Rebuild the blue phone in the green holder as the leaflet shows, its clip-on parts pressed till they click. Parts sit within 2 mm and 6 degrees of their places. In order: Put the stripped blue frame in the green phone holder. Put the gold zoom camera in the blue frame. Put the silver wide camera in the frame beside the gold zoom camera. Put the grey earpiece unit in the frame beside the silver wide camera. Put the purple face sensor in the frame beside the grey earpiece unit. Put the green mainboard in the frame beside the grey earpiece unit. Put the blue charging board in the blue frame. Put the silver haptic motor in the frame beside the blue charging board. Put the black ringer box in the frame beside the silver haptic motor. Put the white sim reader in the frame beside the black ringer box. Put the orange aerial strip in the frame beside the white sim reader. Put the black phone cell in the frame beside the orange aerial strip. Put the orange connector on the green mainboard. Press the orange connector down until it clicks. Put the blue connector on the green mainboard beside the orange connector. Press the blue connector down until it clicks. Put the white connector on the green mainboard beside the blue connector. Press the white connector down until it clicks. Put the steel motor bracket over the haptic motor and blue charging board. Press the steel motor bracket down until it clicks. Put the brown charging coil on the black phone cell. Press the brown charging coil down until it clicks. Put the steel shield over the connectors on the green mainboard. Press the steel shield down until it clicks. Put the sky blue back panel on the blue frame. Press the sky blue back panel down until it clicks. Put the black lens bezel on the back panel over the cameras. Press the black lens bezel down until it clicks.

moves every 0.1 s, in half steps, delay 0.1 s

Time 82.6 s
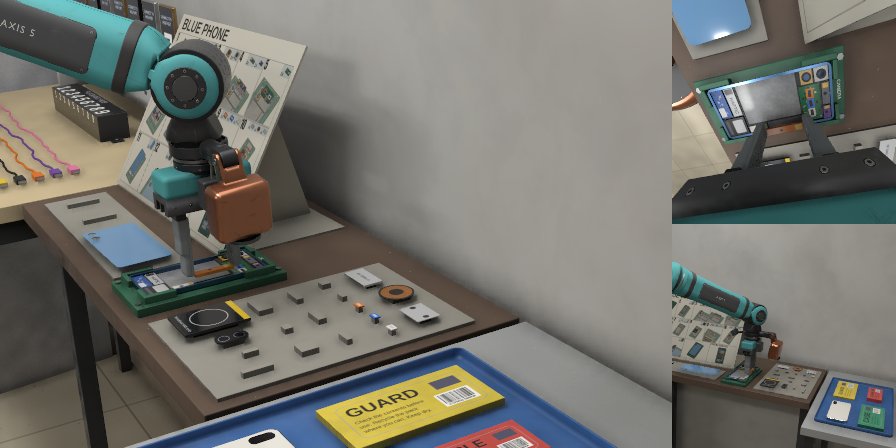C520 R454617544500600500588500548050

hold
hold
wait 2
R498500500
R498502500
R498504500
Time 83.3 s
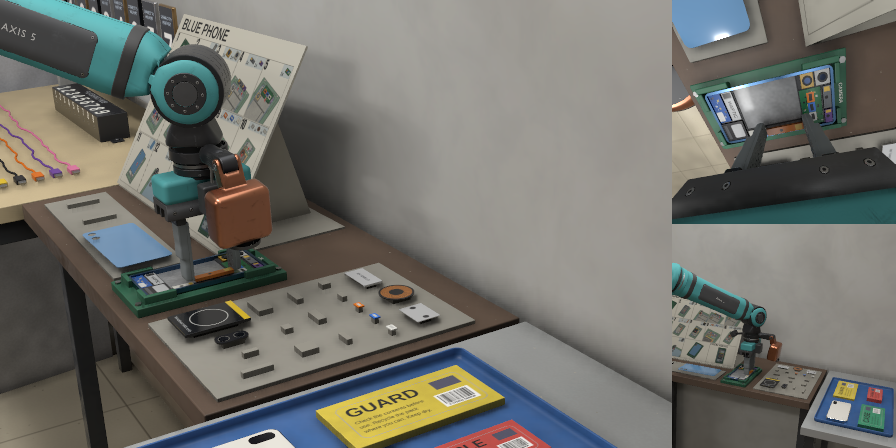C520 R454619545500600500588500548050

R498504500500502500504
hold
hold
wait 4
R498490500
R498484500
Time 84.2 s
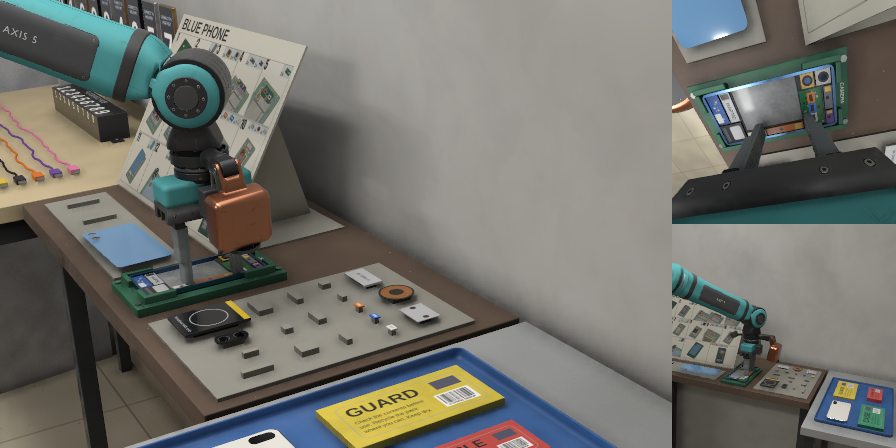C520 R454620545500600500588500547054

R498474494
R499470482500500500532
R501466452
R502468424
R506478398
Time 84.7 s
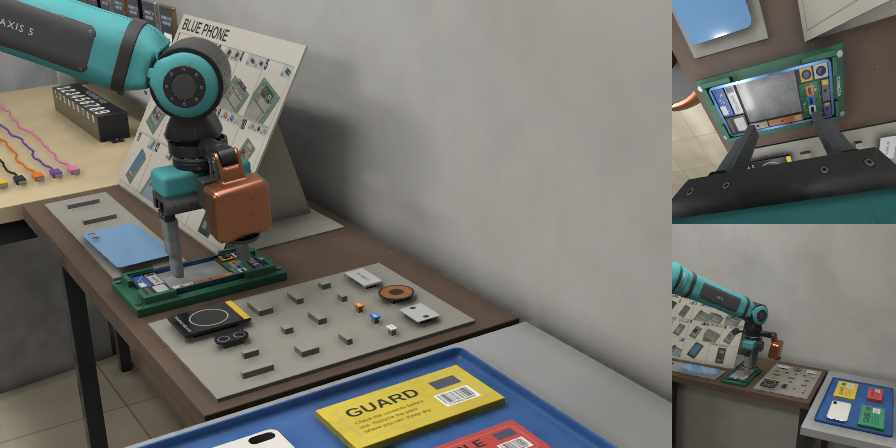C520 R454616542500600500588500547086

R507492386
R507508388
R506518402
R502524428
R501526456
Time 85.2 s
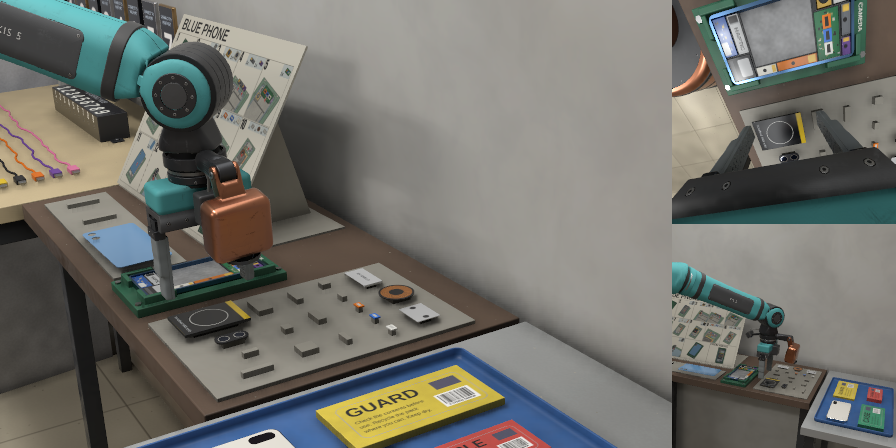C520 R455615522500600501588500547086

R499520478
hold
hold
hold
hold
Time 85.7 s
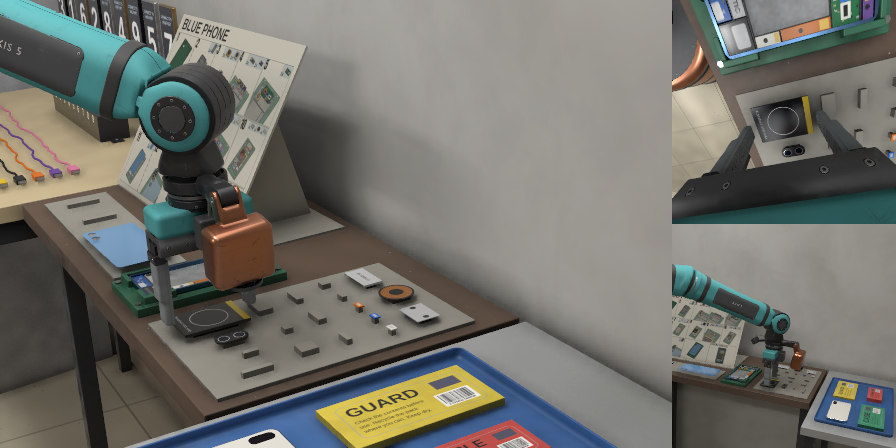C520 R456619516500600500588500547086

R496502500
R496506500500498500500
R496510500
R496510500
hold
R496504500
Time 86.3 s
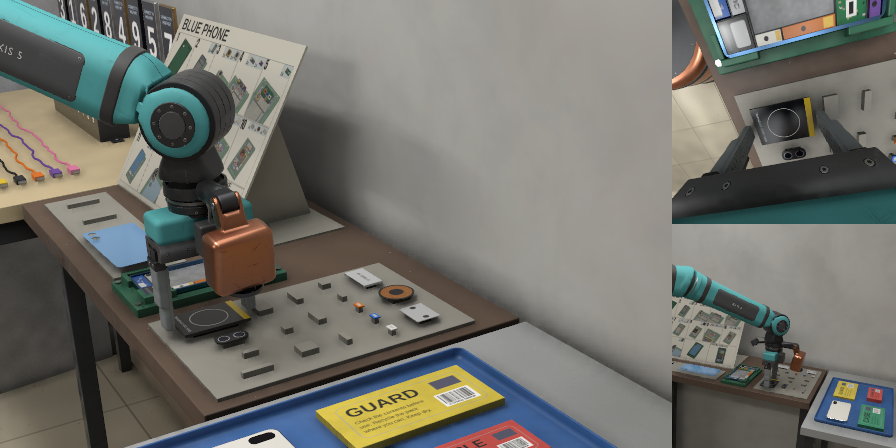C520 R456620516500600500588500548086

R498500500
R498498500500500500490
hold
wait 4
R498490500
R498482502
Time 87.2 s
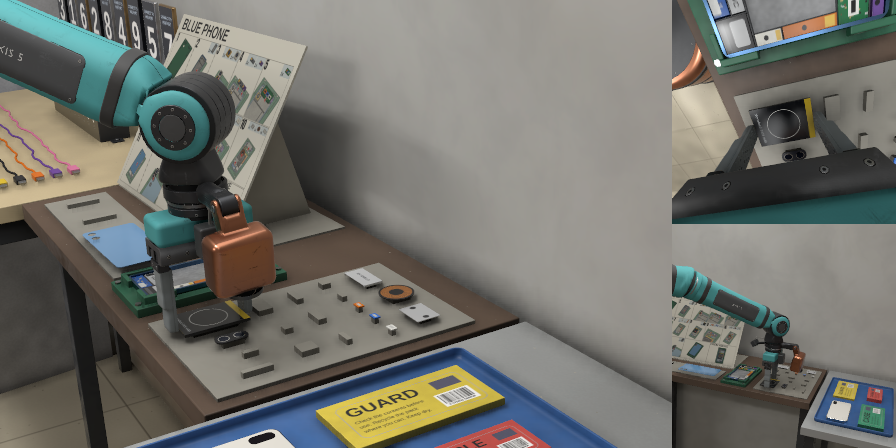C520 R456621516500600500588500548078

R493472514
R490468531
R482468561
R477472589
R469478610
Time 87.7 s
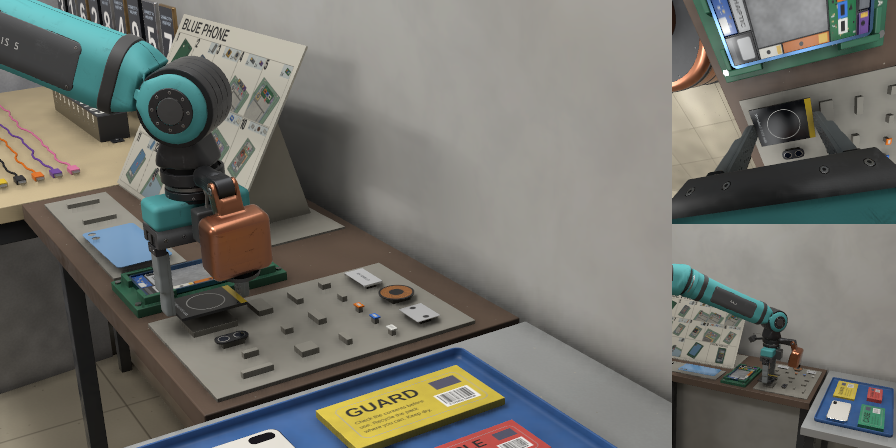C520 R455617520500600500588500548078

R467486618
R467496614
R472504605
R477512583
R482518559
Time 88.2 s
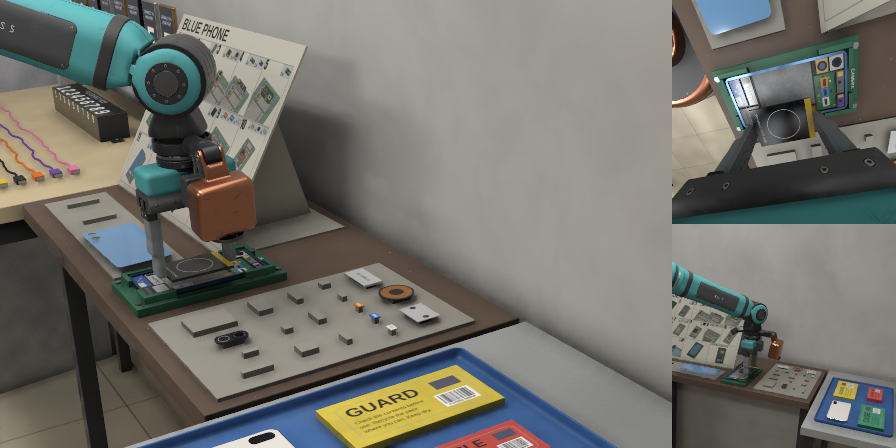C520 R449615542500600499588501548078

R490518533
R493516516
hold
R498504502
hold
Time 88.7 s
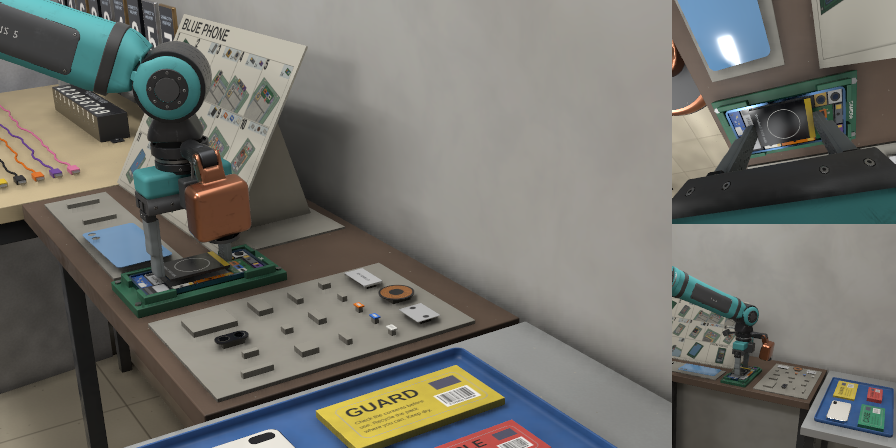C520 R447618549500600500588501548078

R498498500
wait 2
R498498500
R498500500
R498504500
R498504500
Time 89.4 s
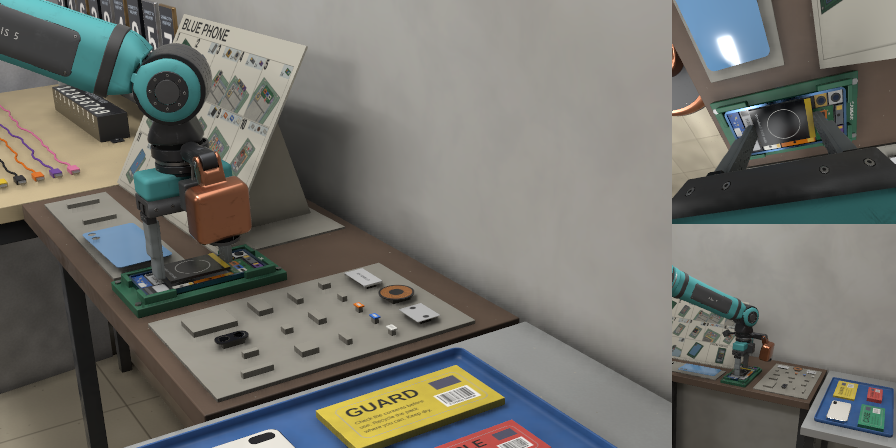C520 R447619549500600500588500548078

hold
R496502500500500498504
R496500500
hold
hold
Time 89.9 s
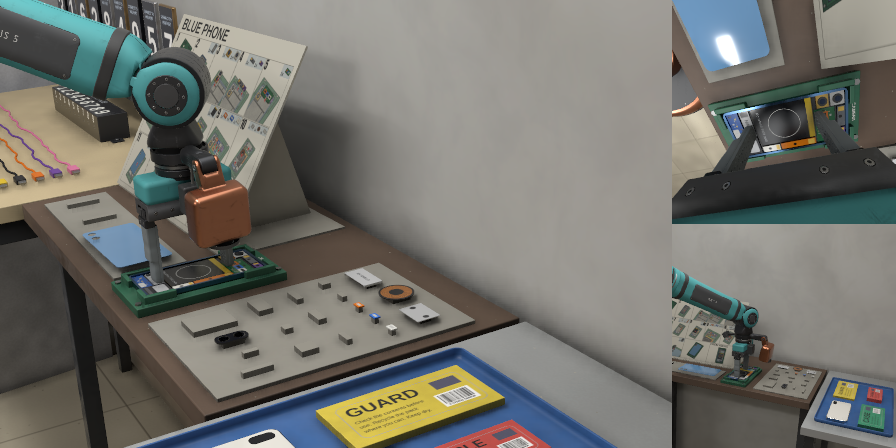C520 R447620549500600500588500548082

hold
R498492500
R500484498
R508476494
R523470485500500500460
R552468469500500500460
R581472453500500500460
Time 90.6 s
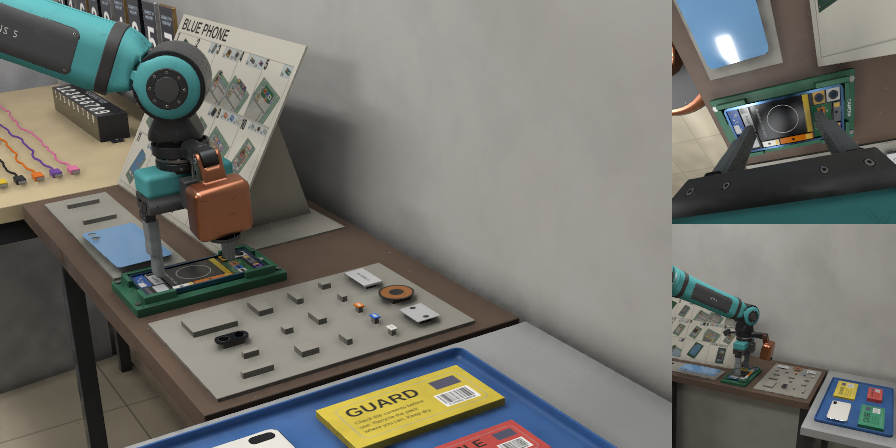C520 R448617549500600500588500548081

R604478440500500500467
R614486433
R618490431
R618496429
R618502431
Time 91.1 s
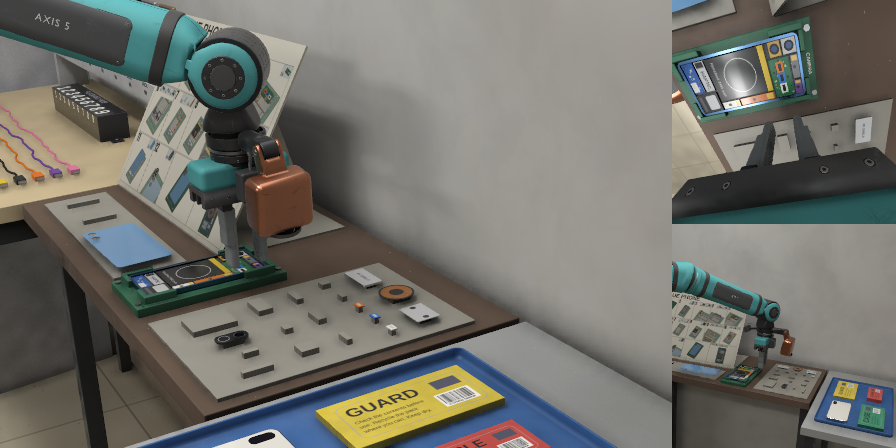C520 R468613537500600500588500548026

R618508431500498500500
R612514434
R600520442
R575524454
R550524469498500498500
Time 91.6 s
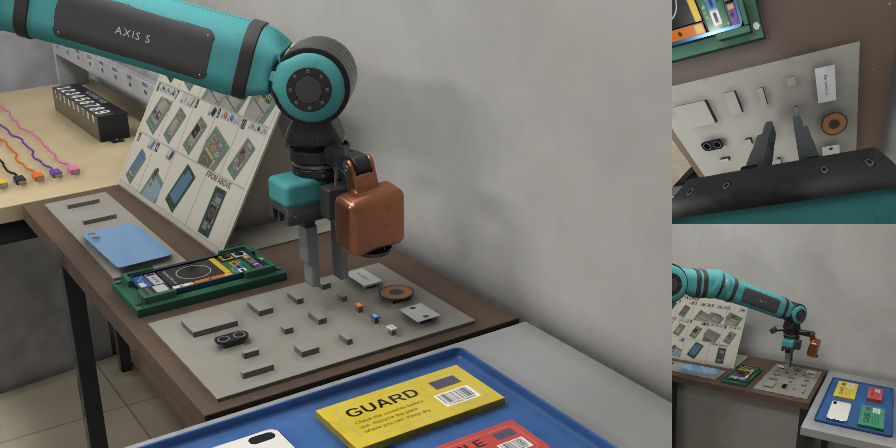C520 R491615524499600501587500549026

R525516483
hold
hold
R498498500
hold
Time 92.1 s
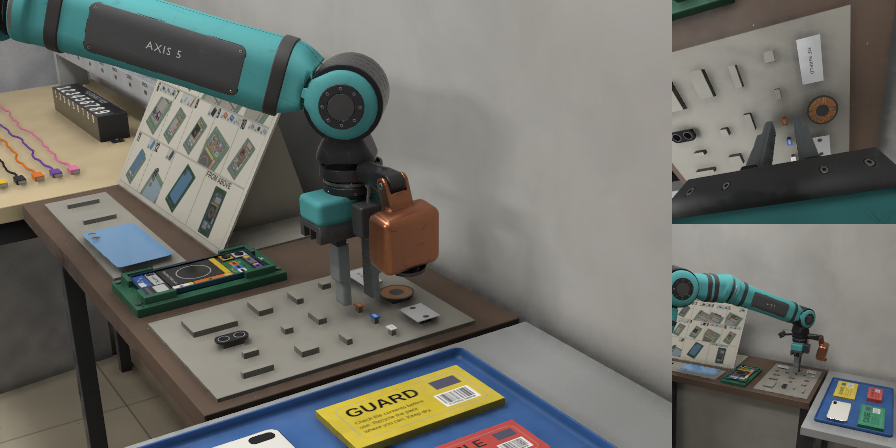C520 R498619520500600500587500549026

hold
R498502502500502500500
R498506502
R498508502
R498508500500502500500
R498504500
R498502500
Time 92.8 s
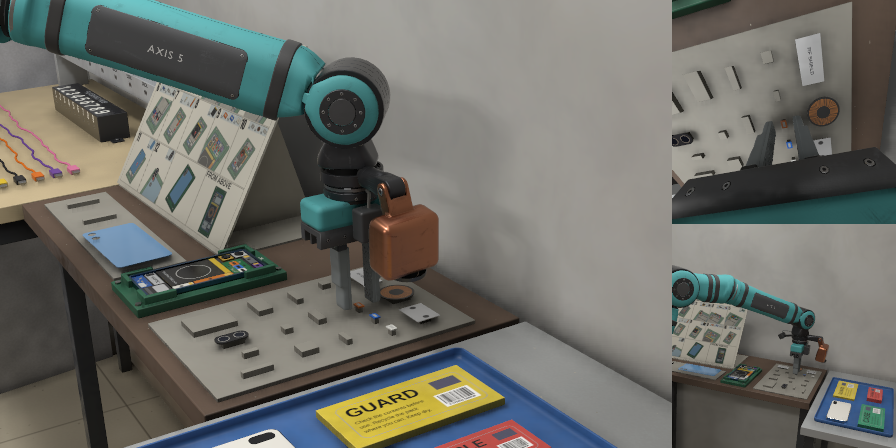C520 R498621520500600500588500548026

R498500500
R498498500500500500482
hold
hold
R498498500500500498497
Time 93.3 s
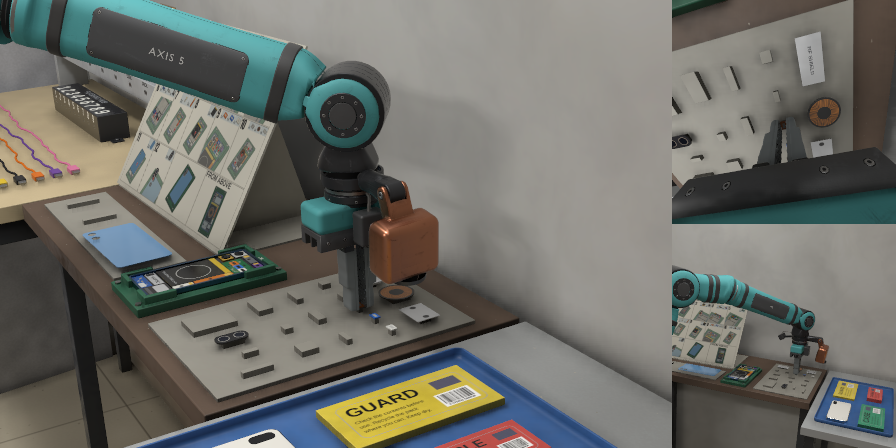C520 R498621520500600500588500547007

hold
hold
R498496500500500500500
hold
hold
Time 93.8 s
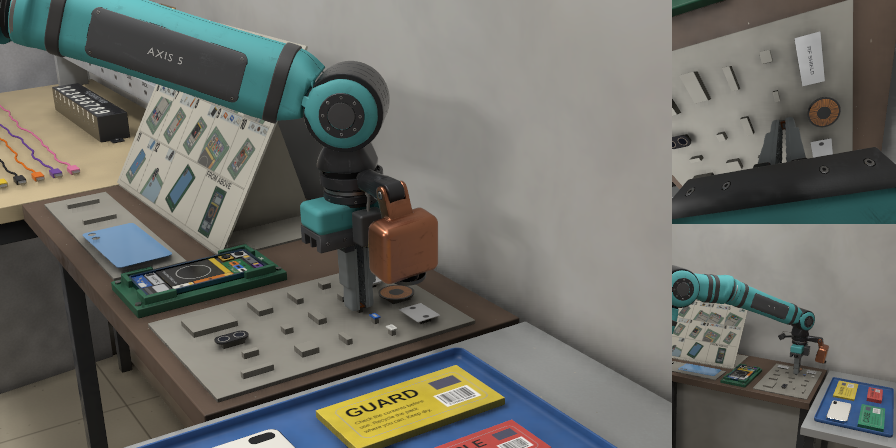C520 R498621520500600500588500547007

hold
R496490500
R494482502
R483472513
R466468528
R441468553
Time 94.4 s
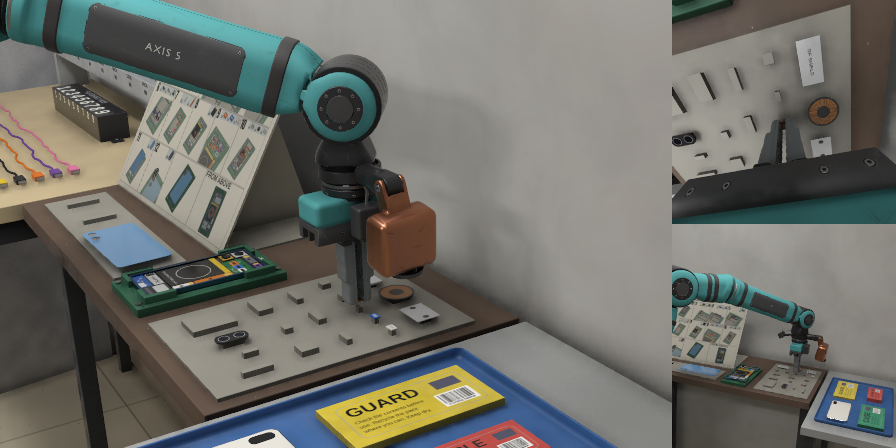C520 R497619521500600500588500547007

R418470573
R403478588
R396482594
R394490596
R394494594
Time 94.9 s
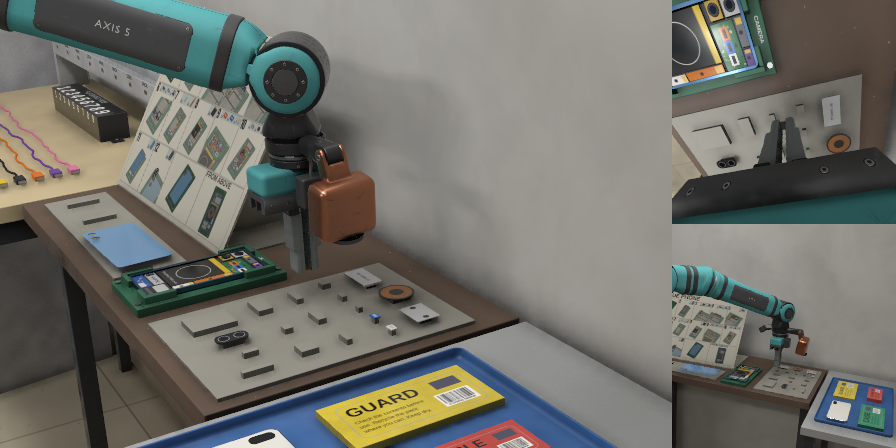C520 R481614536500600500588500547007

R396500592
R403504584
R420512569
R441516551
R464518530
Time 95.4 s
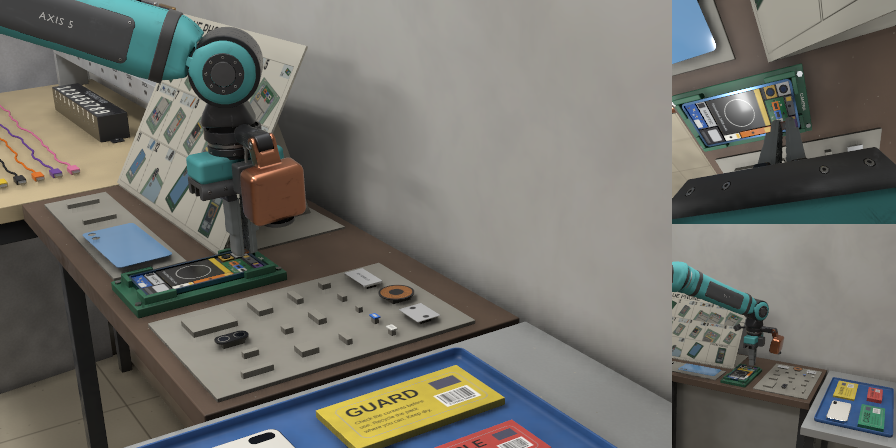C520 R462616553500600499588500547007

R483516515
hold
R498504502
hold
hold
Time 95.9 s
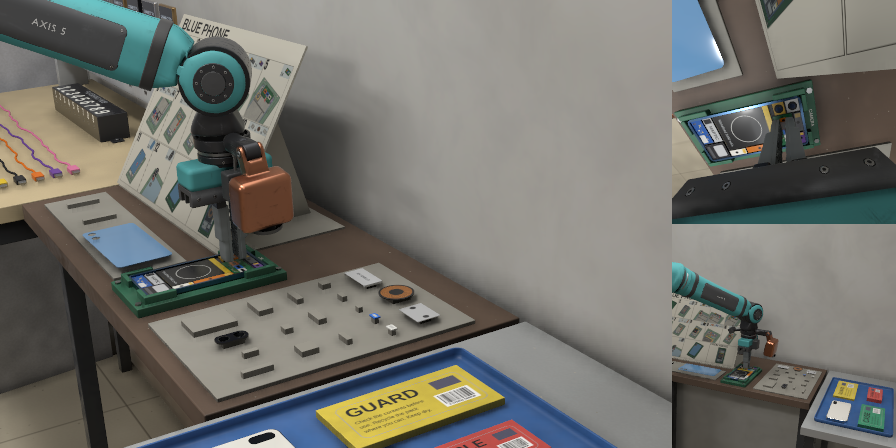C520 R459618556500600500588500547007

R498500500
R498502500
R498504500
R496504500500500500504
hold
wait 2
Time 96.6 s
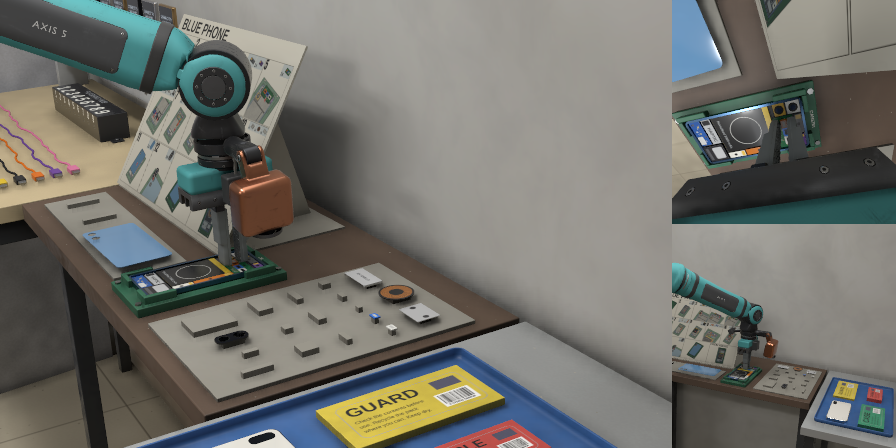C520 R459620556500600500588500547011

hold
hold
R498494498
R500492498500500500489
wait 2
R498496500
hold
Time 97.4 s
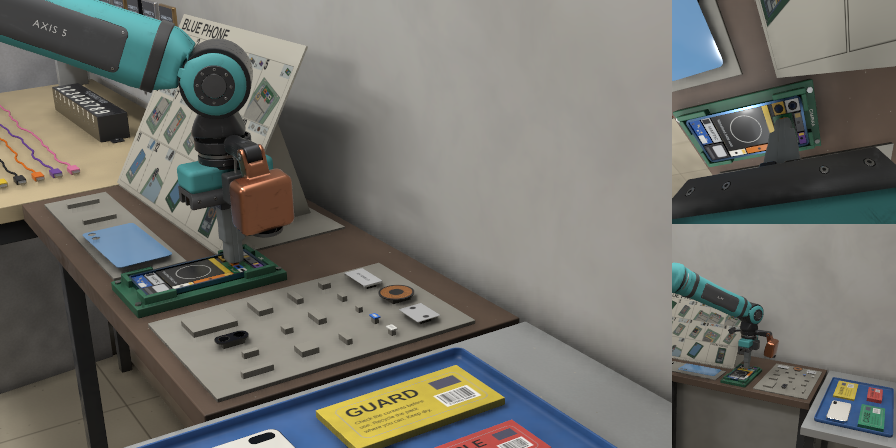C520 R459619556500600500588500547000

R498500500
R498506500
R498512500
R498514500
R496516500
R496518500
R496518500
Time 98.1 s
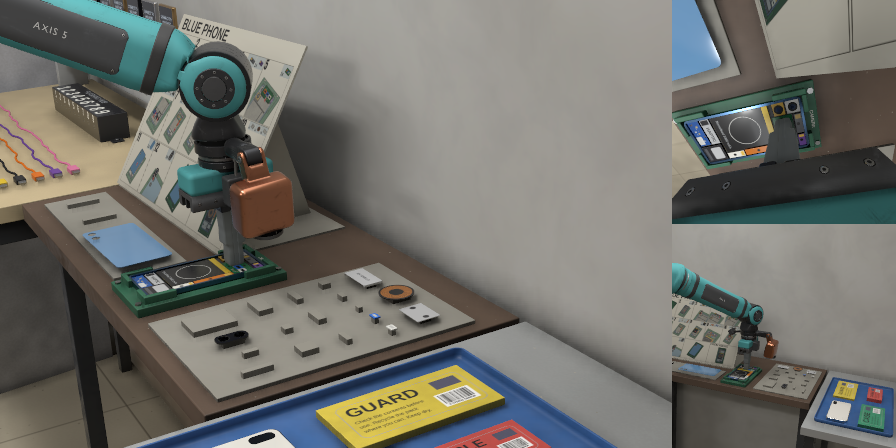C520 R459620556500600500588500547000

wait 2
R496508500
R496498500
R496490500
R498484498
R507474490
R519468477500500500526
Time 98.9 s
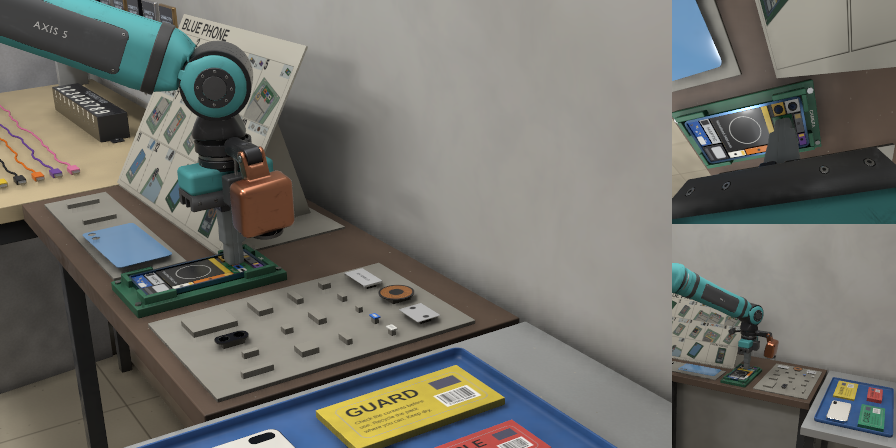C520 R459619556500600500588500547000

R545468453
R568472428
R585478411
R596484401
R598490400
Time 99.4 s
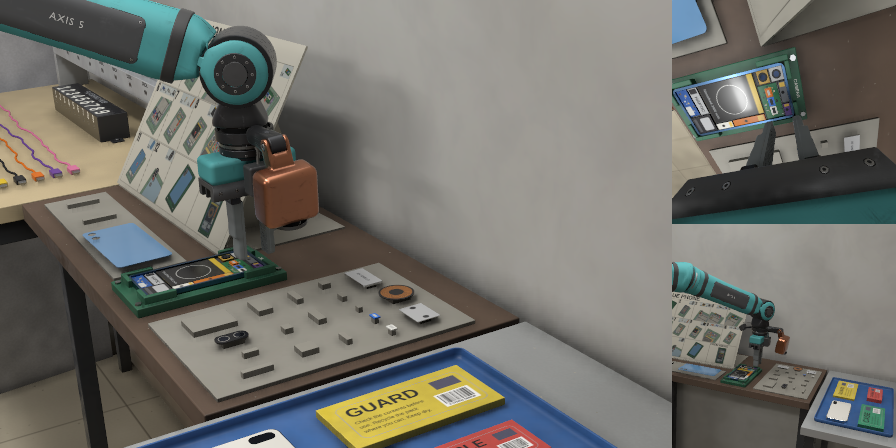C520 R469614546499600500588500547026

R598496398
R598502398
R598508398
R592514403
R583520411
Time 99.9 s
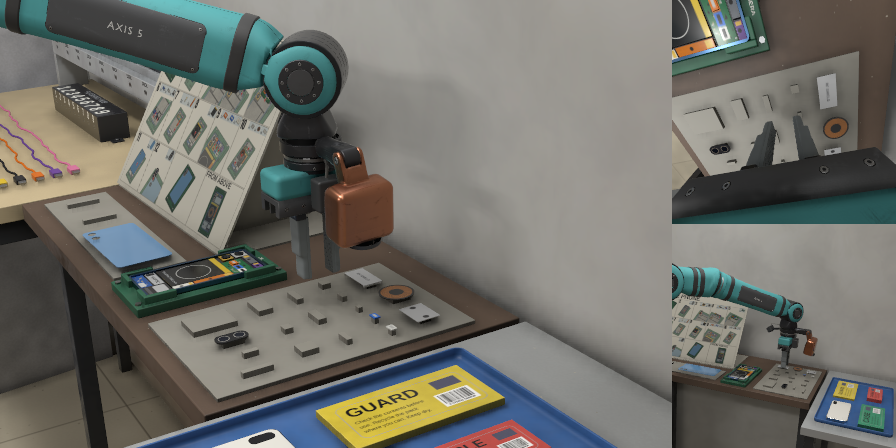C520 R489614526499600500588501547026

R564524434
R543524454
R521516477
R509506488
hold
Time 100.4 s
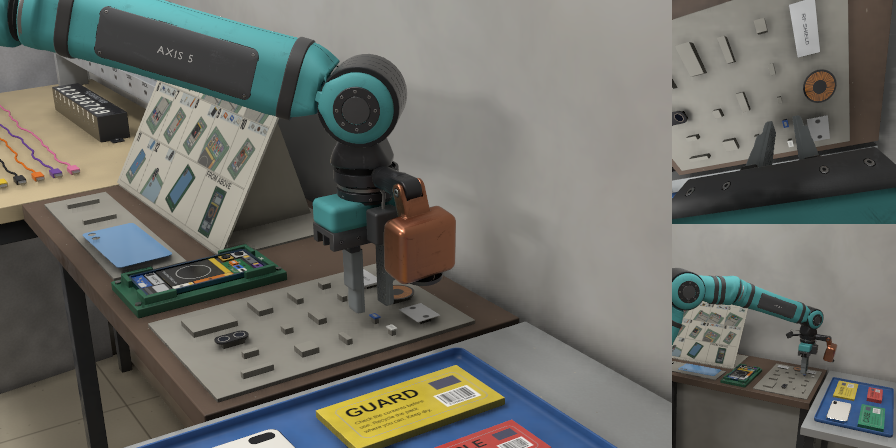C520 R502619513499600500588501547026

hold
hold
hold
R498504500500502498500
R498508500
R498510500
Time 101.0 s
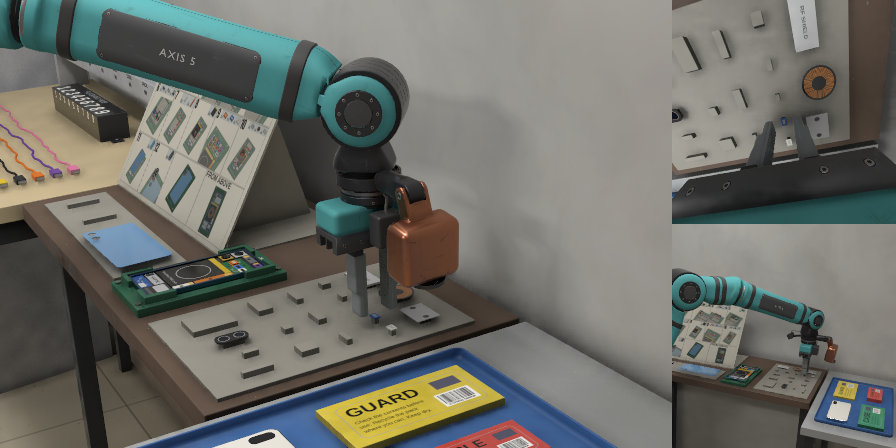C520 R502619512500600500588500547026

R498508500
hold
R496502500
hold
R496498500500500500482
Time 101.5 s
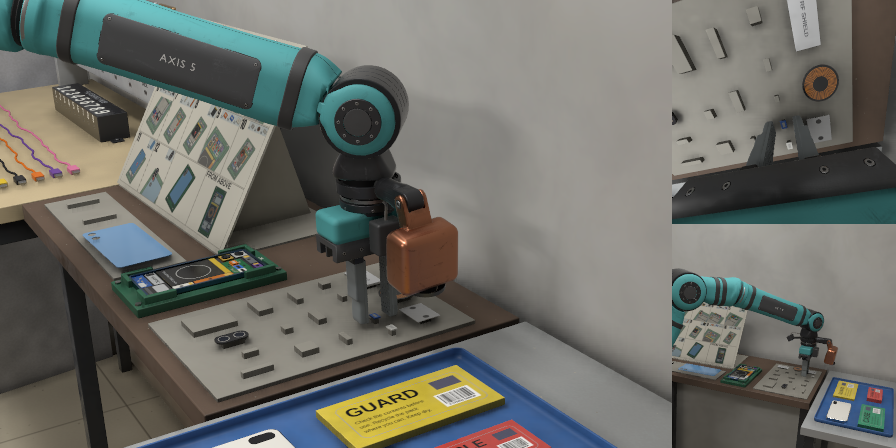C520 R502621512500600500589500546026

hold
hold
hold
R498498502500500500497
hold
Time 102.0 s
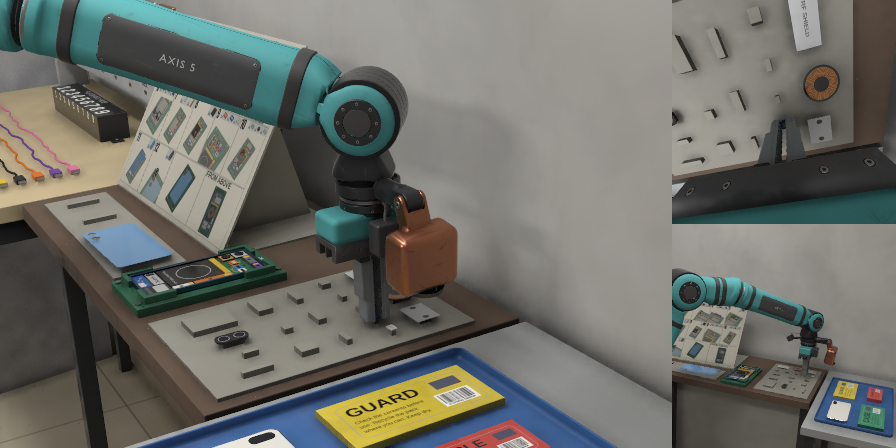C520 R502621512500600500589500546007

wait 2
R498490500
R496482502
R485472511
R471468524
R449468549
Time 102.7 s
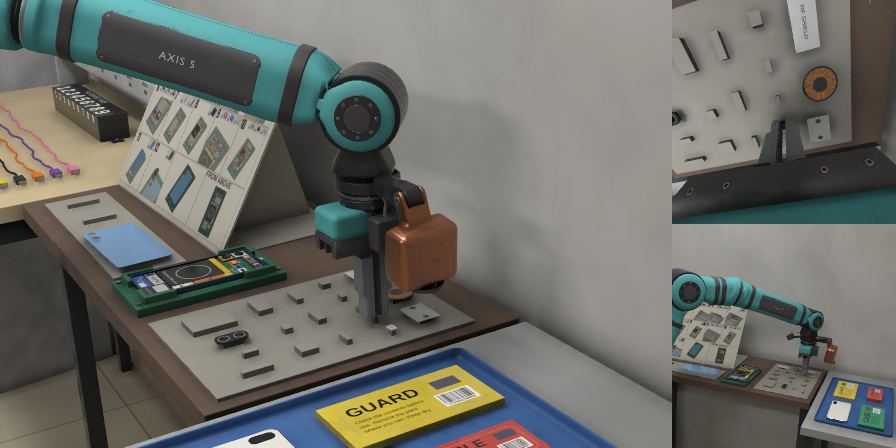C520 R502620513500600500589500546007

R428472568
R415478583
R407482589500498500500
R404488591
R404492593
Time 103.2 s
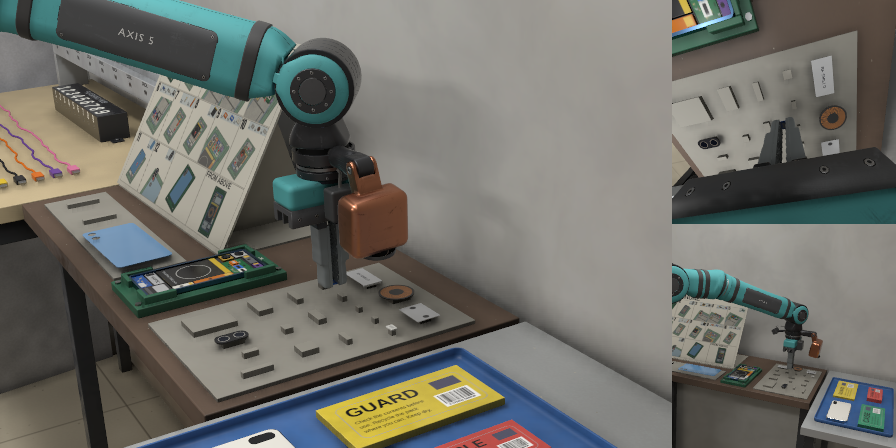C520 R489615525500600500589500546007

R404494591
R404498591
R407502587
R415506579
R432512564
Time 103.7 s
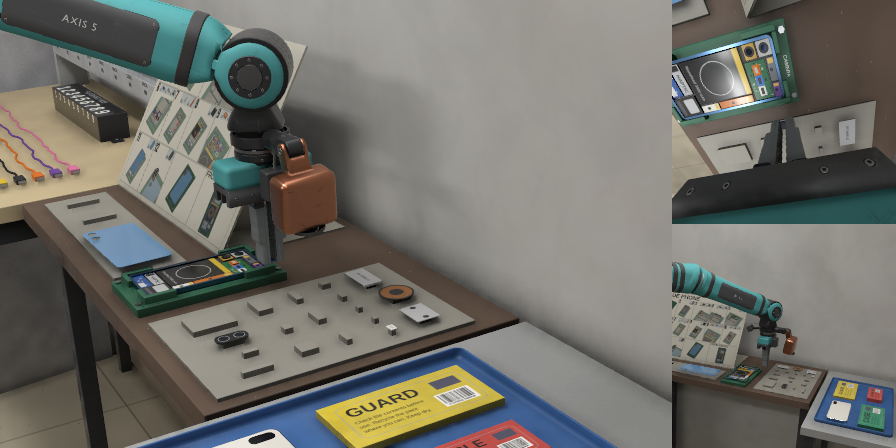C520 R470615543500600500588500547007

R449516547
R468518526
R483514513
R494508504
R498502502
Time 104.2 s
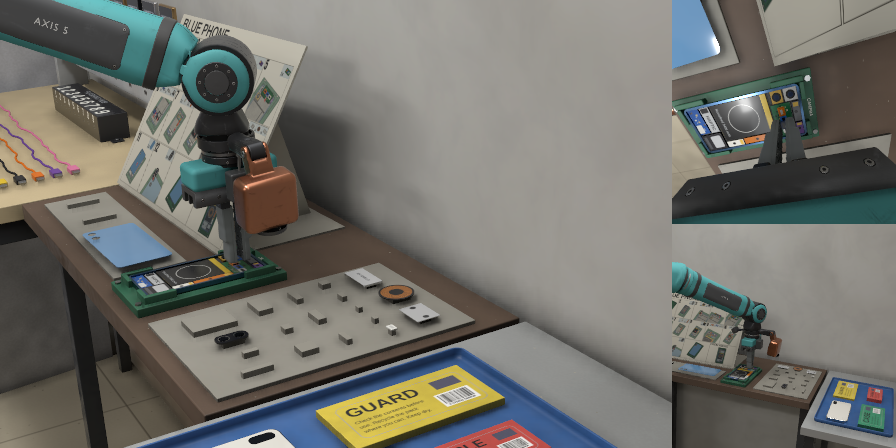C520 R461618553500600500588500547007

hold
hold
R498500500
R500502500
R500504500
R498502500500500500504
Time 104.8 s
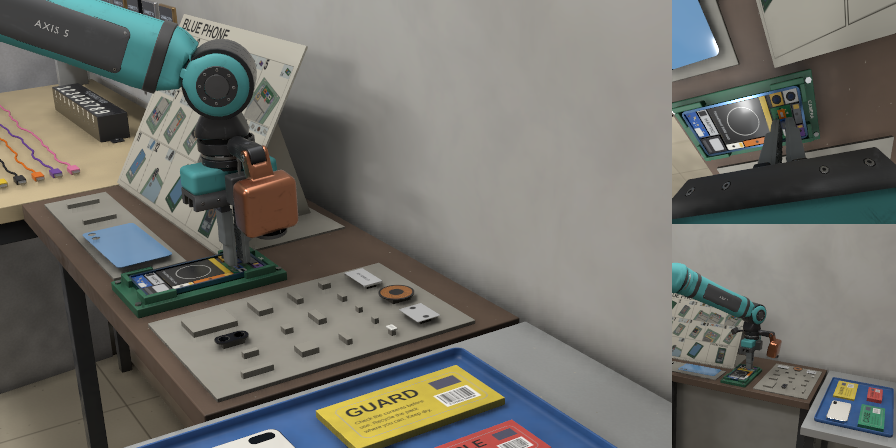C520 R461619553500600500588500547007

hold
hold
R498498500
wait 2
R498494500
R498492500500500500489
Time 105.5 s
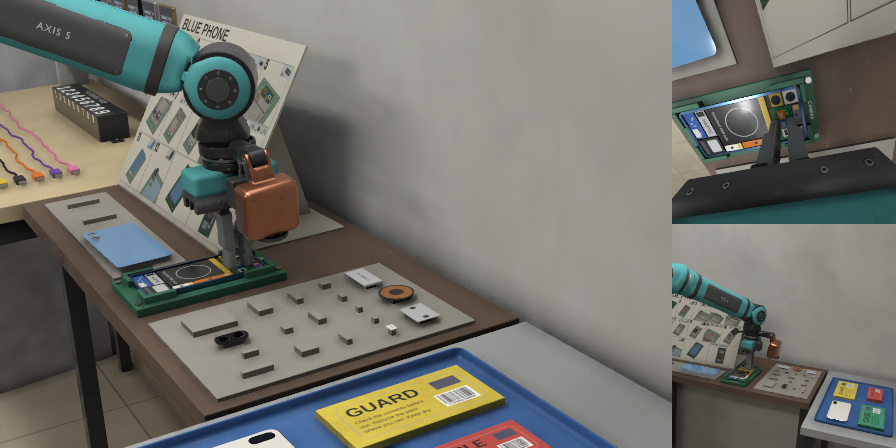C520 R461620553500600500588500547011

hold
hold
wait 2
R496502500
R496506500
R496510500
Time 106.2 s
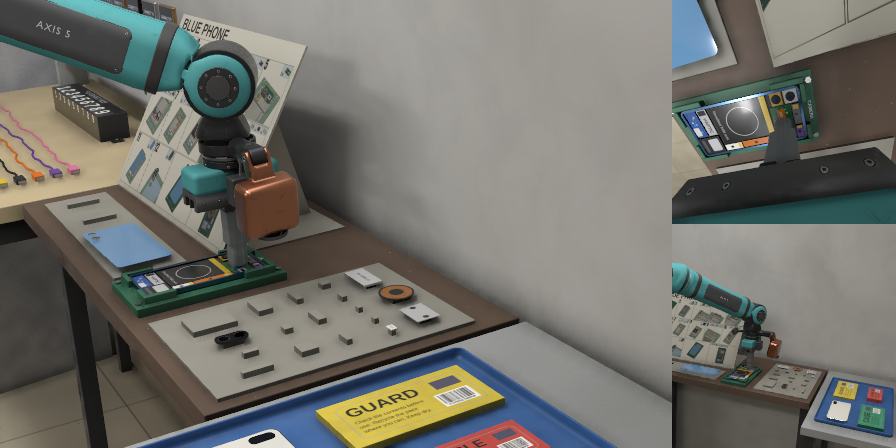C520 R461619553500600500588500547000

R498512500
R498516500
R498520500
R498520500
R498520500500500500500
hold
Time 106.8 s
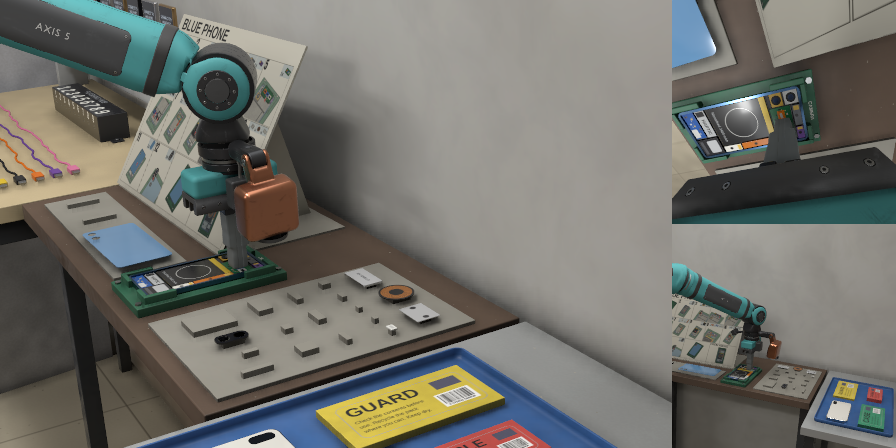C520 R461620553500600500588500547000

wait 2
R498508500
R498498500
R498492500
R498484498
R505476490
R515470479500500498526
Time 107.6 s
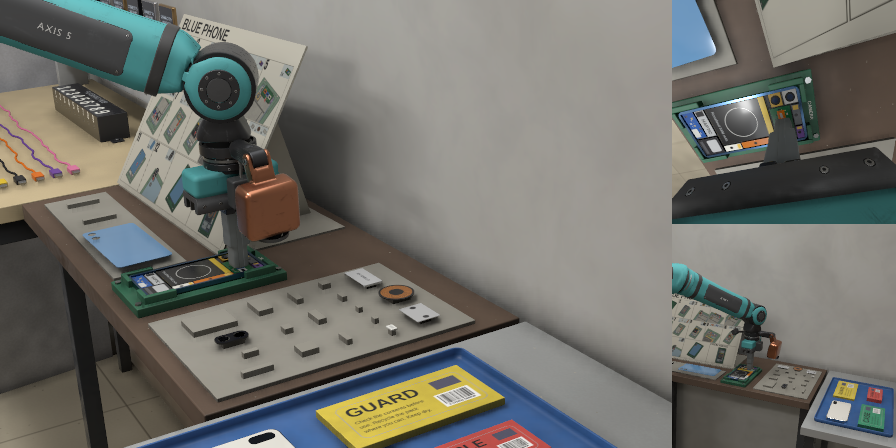C520 R461619553500600500588500547000

R537470458
R558472435500500500500
R577478416
R586484407
R588490403
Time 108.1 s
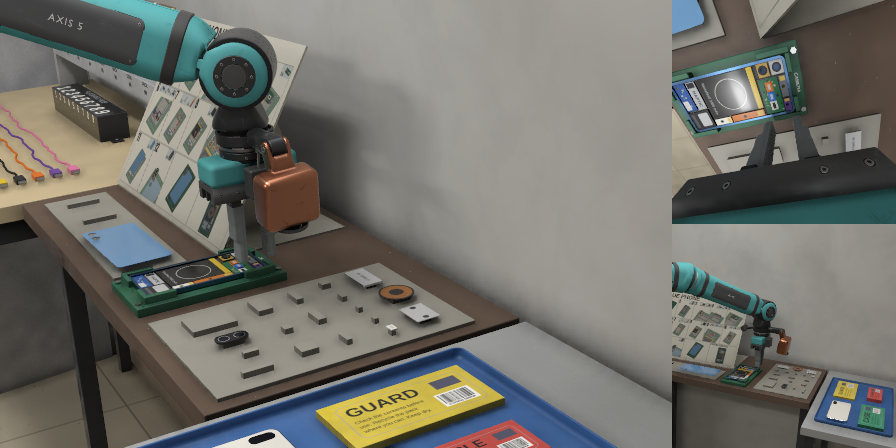C520 R469614544500600500588500547026

R588492403
R590496403
R590500401
R590506403
R588510403
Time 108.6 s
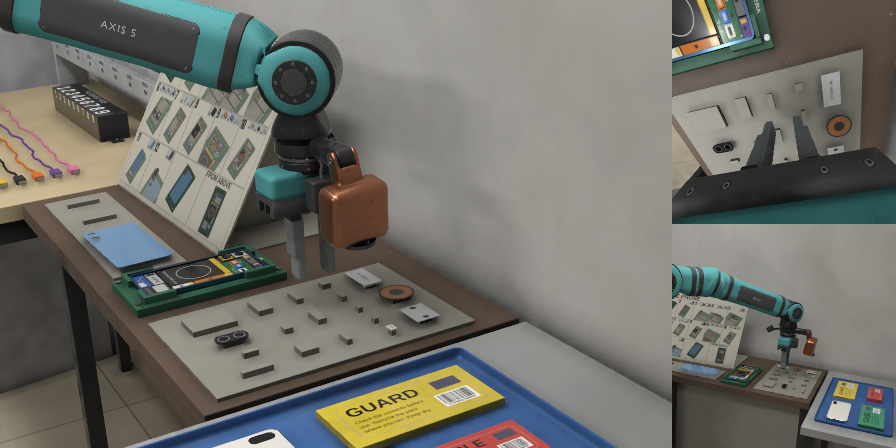C520 R488613525500600500588500547026

R581514411
R573518420
R554520439
R537522458
R517516479
